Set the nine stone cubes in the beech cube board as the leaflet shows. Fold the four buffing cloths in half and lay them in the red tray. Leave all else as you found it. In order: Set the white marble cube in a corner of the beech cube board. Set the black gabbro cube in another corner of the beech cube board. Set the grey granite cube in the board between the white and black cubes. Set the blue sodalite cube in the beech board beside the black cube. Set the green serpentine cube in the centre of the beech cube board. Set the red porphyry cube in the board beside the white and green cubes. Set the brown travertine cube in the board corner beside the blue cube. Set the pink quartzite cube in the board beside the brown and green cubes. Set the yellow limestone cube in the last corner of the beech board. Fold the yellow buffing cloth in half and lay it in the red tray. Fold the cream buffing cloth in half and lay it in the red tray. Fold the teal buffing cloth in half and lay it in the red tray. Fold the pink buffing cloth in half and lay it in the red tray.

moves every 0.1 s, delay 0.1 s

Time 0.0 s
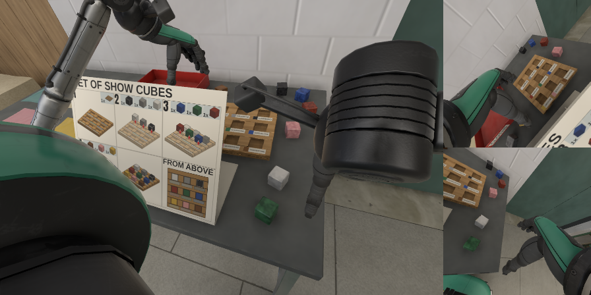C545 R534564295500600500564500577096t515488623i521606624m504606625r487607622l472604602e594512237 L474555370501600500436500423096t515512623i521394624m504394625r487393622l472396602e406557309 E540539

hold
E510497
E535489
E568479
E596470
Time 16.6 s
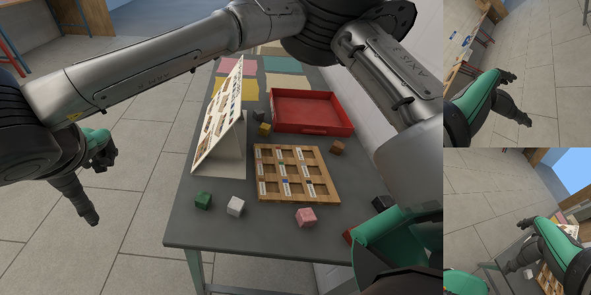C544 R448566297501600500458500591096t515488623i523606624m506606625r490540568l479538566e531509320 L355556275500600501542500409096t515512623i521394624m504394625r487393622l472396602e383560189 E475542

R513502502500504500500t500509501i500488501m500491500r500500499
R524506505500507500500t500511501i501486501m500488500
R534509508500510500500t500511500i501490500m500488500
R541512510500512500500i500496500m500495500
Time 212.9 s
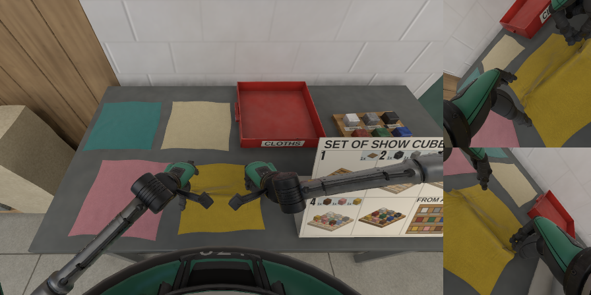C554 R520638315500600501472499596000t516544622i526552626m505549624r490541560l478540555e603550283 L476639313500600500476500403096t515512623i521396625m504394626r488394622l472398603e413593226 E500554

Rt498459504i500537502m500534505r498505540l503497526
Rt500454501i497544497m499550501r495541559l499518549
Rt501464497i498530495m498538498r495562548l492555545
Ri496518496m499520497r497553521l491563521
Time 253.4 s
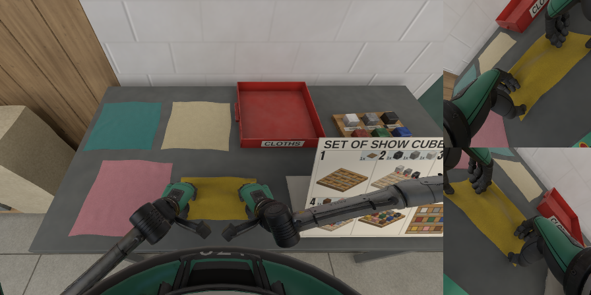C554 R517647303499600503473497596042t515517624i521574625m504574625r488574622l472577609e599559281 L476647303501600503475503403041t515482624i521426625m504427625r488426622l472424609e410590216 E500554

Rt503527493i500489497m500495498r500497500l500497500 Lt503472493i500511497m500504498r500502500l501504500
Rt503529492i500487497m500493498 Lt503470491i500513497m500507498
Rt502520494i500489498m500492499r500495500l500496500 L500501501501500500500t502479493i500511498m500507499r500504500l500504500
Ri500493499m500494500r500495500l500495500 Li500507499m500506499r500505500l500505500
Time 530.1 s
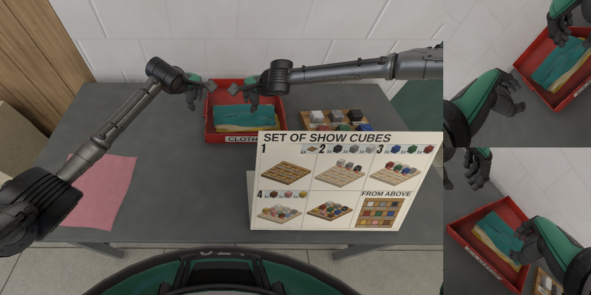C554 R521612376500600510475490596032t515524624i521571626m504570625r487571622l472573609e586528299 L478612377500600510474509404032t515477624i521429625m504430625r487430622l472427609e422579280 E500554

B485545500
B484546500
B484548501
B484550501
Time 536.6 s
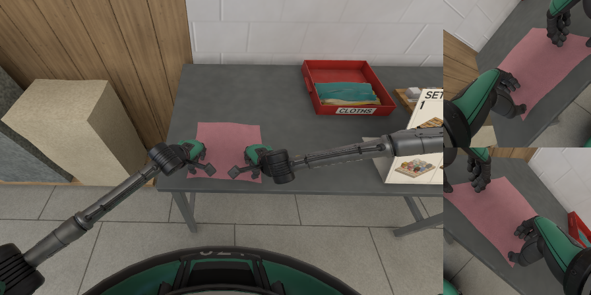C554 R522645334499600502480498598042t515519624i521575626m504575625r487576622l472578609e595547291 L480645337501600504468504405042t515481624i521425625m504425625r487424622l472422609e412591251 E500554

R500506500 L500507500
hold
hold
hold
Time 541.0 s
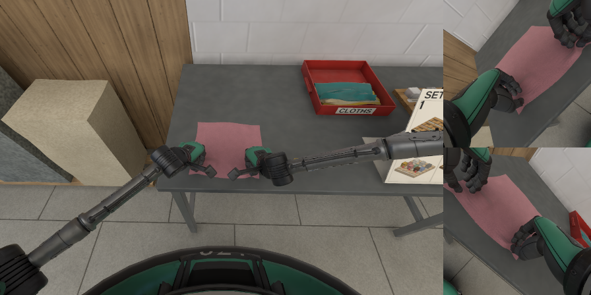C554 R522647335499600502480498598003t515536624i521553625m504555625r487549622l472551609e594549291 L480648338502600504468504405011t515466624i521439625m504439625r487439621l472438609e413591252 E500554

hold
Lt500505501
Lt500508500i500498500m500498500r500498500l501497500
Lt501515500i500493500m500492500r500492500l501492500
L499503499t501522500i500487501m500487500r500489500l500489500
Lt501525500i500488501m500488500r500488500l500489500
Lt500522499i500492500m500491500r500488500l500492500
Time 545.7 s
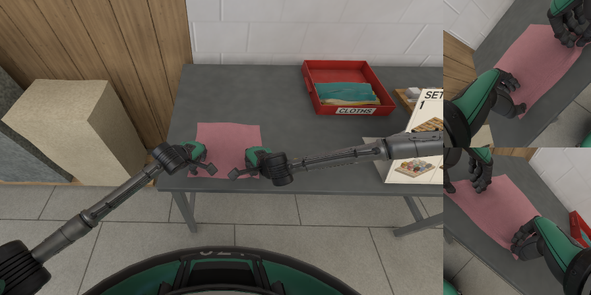C554 R522647335499600502480498598003t515536624i521553625m504555625r487549622l472551609e594549291 L480648338501600501468501405039t516478624i521424626m504425625r487424621l472422609e414591253 E500554

Lt500499500
Lt500501500
Lt499501500
Lt499502500i500504499
Lt499503500
hold
Lt499504501
hold
Lt498505501
Li500499500
Lt498506500i500497500
Lt498507500
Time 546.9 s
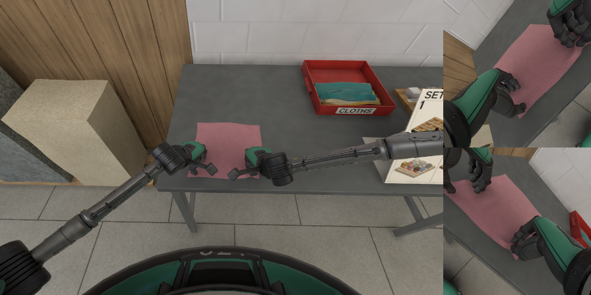C554 R522647335499600502480498598003t515536624i521553625m504555625r487549622l472551609e594549291 L480648338501600501468501405038t515479624i521427625m504425625r487424621l472422609e414591253 E500554

hold
hold
Lt499505501
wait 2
L499502499501500500500t500504500
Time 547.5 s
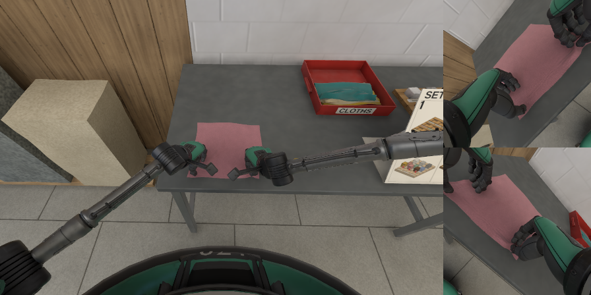C554 R522647335499600502480498598003t515536624i521553625m504555625r487549622l472551609e594549291 L480648338500600501468501405042t514482625i521425625m504425625r487424621l472422609e414591253 E500554

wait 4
Lt501503500
hold
hold
hold
Lt501503501
hold
hold
hold
L499501500
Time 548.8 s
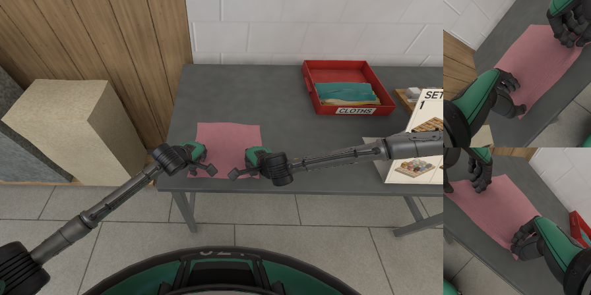C554 R522647335499600502480498598003t515536624i521553625m504555625r487549622l472551609e594549291 L480648338501600502468502405042t515482625i521425625m504425625r487424621l472422609e414591252 E500554

hold
Lt501503500
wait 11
Lt500502500
hold
hold
hold
hold
hold
hold
hold
hold
hold
hold
Lt500503501
hold
hold
hold
hold
hold
Lt500503500
Li500500501
hold
hold
hold
hold
hold
hold
hold
hold
Lt499503499
hold
hold
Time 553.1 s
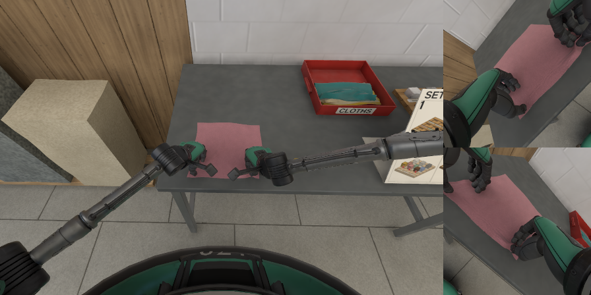C554 R522647335499600502480498598003t515536624i521553625m504555625r487549622l472551609e594549291 L480648338500600501468502405042t515482624i521425626m504425625r487424621l472422609e413591252 E500554

hold
Lt500500501
Lt501498500i500500499
hold
Lt501498500
Lt501498501
Lt501497501
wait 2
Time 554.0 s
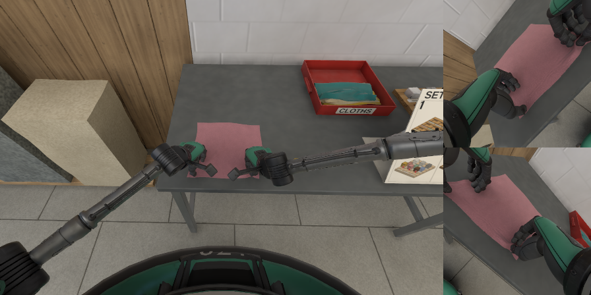C554 R522647335499600502480497598003t515536624i521553625m504555625r487549622l472551609e594549291 L480648338500600501468501405043t515483625i521424625m504425625r487424621l472422609e413591252 E500554

Lt501497500
hold
hold
hold
Lt501496499
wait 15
Lt501497500
hold
hold
L500498501t501499500i500498500m500497500r500497500l500498500
L500495501t501500500
L500493501t500502500m500498500
L501492501t499503500e496497503
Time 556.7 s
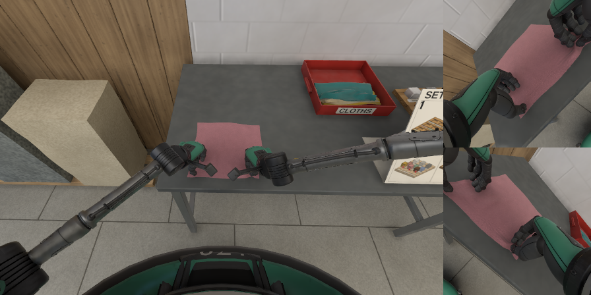C554 R522647335499600502480498598003t515536624i521553625m504555625r487549622l472551609e594549291 L480647338500600501468501405042t516481624i521423625m504423625r487423621l472421609e413591252 E500554

L501494500
L500498500
Lt500501500
hold
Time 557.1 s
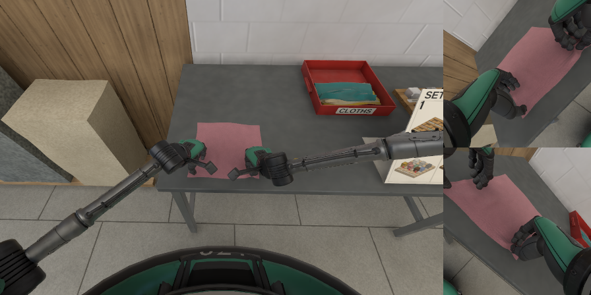C554 R522647335499600502480498598003t515536624i521553625m504555625r487549622l472551609e594549291 L480645338500600502468502405046t515484624i521423625m504422625r487422621l472420609e412590253 E500554

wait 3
L501501501
hold
L501500501
hold
hold
L500502502
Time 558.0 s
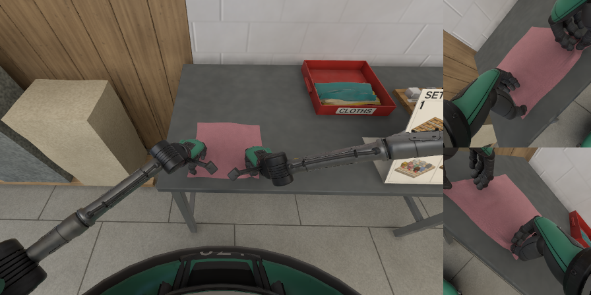C554 R522647335499600502480498598003t515536624i521553625m504555625r487549622l472551609e594549291 L480645338501600502468502405046t515484624i521423625m504422625r487422621l472420609e412590253 E500554

L500504503
L500505503
L500506502
L500506501
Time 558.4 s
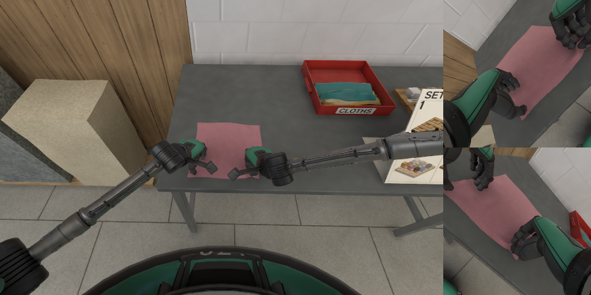C554 R522647335499600502480498598003t515536624i521553625m504555625r487549622l472551609e594549291 L480646339501600502468502405046t515484624i521423625m504422625r487422621l472420609e413591254 E500554

L500504500
L500502500
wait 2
Lt500495500i500505500m500505500r500505500l500504500
Lt500489500i500510500m500511500r500511500l500510500
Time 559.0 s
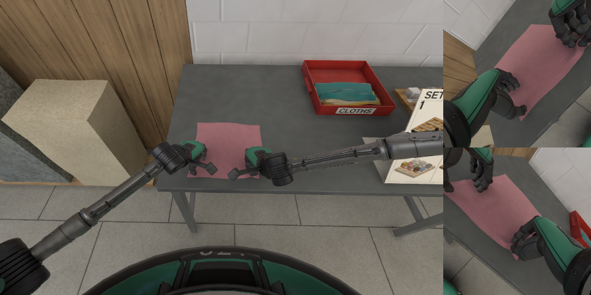C554 R522647335499600502481498598003t515536624i521553625m504555625r487549622l472551609e594549291 L480648339501600502468502405046t515484624i521423625m504422625r487422621l472420609e413591254 E500554

Lt500488500i500511500m500512500r500512500l500511500
Lt501500500i500510501m500512500r500512500l500511500
Lt501490498i500502499m500502499r500505500l500505500
Lt503472493i499511497m500505498r500504500l500504500
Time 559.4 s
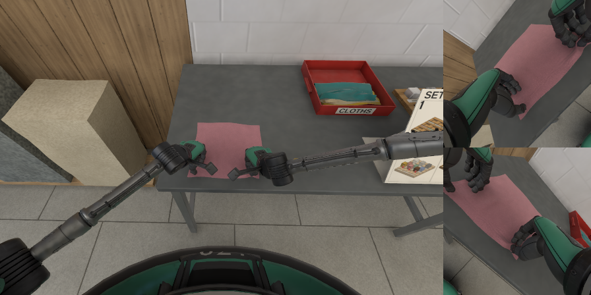C554 R522647335499600502481497598003t515536624i521553625m504555625r487549622l472551609e594549291 L480648339500600501468501405031t514480625i521434625m504435625r487434621l472432610e413591254 E500554

Lt505457484i499517493m500508496
Lt505462482i499518493m501510496r500502500l500502500
L500500501t503477488i500514495m501509498r500504500l500504500
Lt502484492i500516494m500506499r500504500l500505500
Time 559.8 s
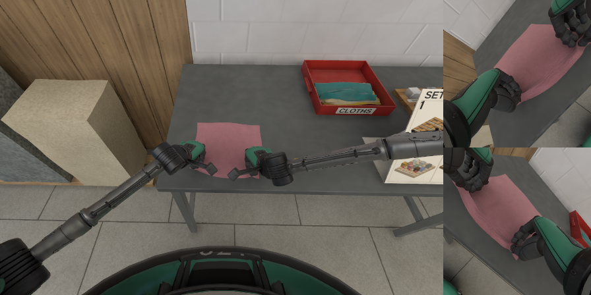C554 R522647335499600502480498598003t515536624i521553625m504555625r487549622l472551609e594549291 L480648339501600501468502405000t517450616i520442623m504443622r487438621l472436610e413591254 E500554

Lm500505499r500505500l500505500
Lt501488494i499515495m500504499r500505500l501505500
Lt500494498i499511497m500503500r500505500l501504500
Lt499501501i499508498m500501501l500504500
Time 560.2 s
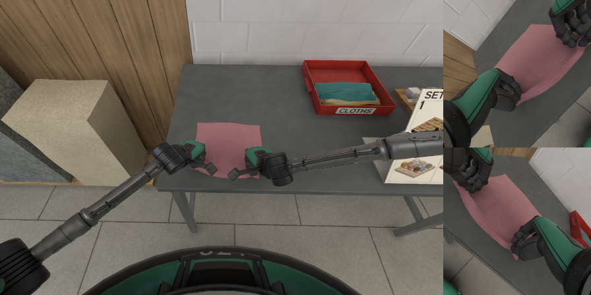C554 R522647335499600502480498598003t515536624i521553625m504555625r487549622l472551609e594549291 L480648339501600502468502405000t518449617i522443624m504447622r487444622l472442610e413591254 E500554

Lt499505503i499505499m500500502r500503500
Lt499507504i499504500m500499502l500502500
Lt499508504i499503500m500499501r500502500
Lt499507503r500502500l500502500
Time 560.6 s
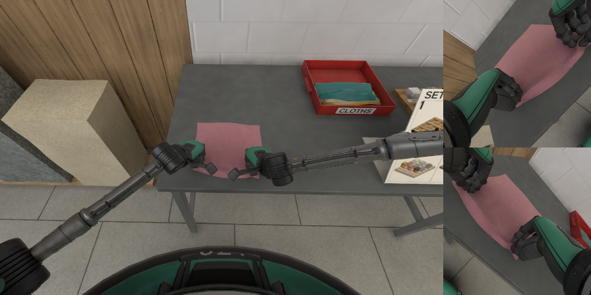C554 R522647335499600502480498598003t515536624i521553625m504555625r487549622l472551609e594549291 L480648339501600502468502405000t516452620i521444625m504447624r487448622l472446610e413591254 E500554

Lt500506502
Lt500505502i500501500
hold
Lt500504502m500500501
Li500499500l500501500
L500500500i500499500r500501500
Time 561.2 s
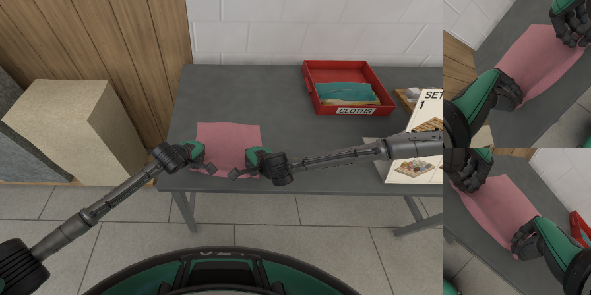C554 R522647335499600502480498598003t515536624i521553625m504555625r487549622l472551609e594549291 L480648339501600502468502405000t515460623i521446625m504446625r487450622l472448610e413591254 E500554

L500498500
L500498500
Li500501500r500501500l501501500
Lt500505500i500494500m500493500r501492500l500490500
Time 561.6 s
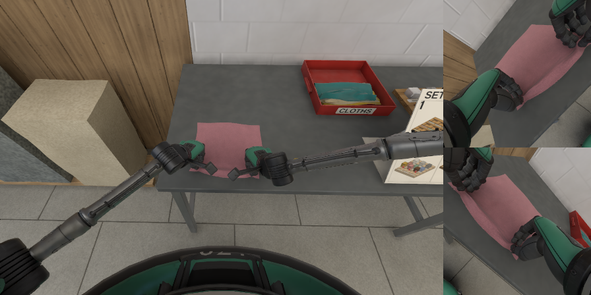C554 R522647335499600502480498598003t515536624i521553625m504555625r487549622l472551609e594549291 L480647339500600502468502405001t515462624i521445625m504446625r487451622l472449610e413591254 E500554

Lt500506500m500492500l500490500
Lr500492500l500489500
Lr500493500
hold
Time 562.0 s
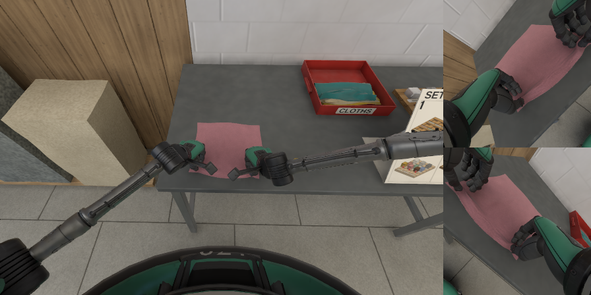C554 R522647335499600502480498598003t515536624i521553625m504555625r487549622l472551609e594549291 L480647339500600502468502405013t515468624i521440625m504439625r488442622l472438610e413591254 E500554

L500498501t500505500i500494500m500495500r500492500l500494499
L500496501t500507500i500492500m500493500r500492500l500493499
L500495501
L500496500
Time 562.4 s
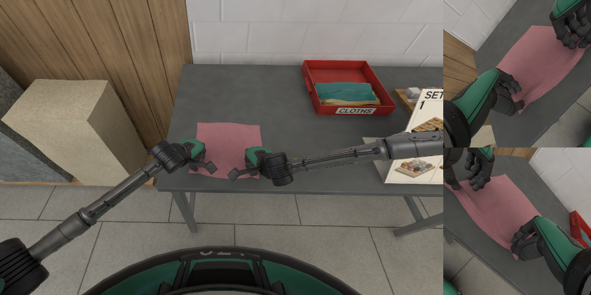C554 R522647335499600502480498598003t515536624i521553625m504555625r487549622l472551609e594549291 L480646339501600502468502405024t515473624i521433625m504433625r488433622l472431609e413591254 E500554

L500497500
hold
hold
hold
L501501502
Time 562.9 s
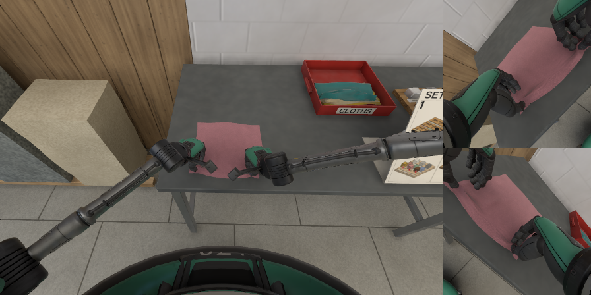C554 R522647335499600502480498598003t515536624i521553625m504555625r487549622l472551609e594549291 L480645339500600502468502405028t515475624i521431625m504432625r488431622l472430609e413590254 E500554

L501501503501499499500
L501502503
L501504503501500500500
L501504502501500500500
